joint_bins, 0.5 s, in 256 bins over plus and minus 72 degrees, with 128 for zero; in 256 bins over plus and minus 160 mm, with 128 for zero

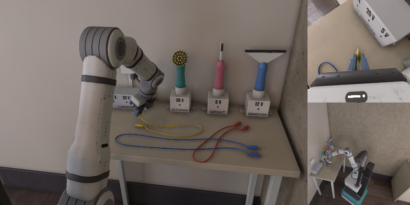R joints -14 23 107 36 46 -93, 555 217 47, 5 45 -89, 99 -13 -1, 12. Torso joints 332. Base. Camera -194 -415 648, 70 51 -49, 56 -83 -6

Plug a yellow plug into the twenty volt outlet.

116 121 137 123 105 176 1 128 128 128 128
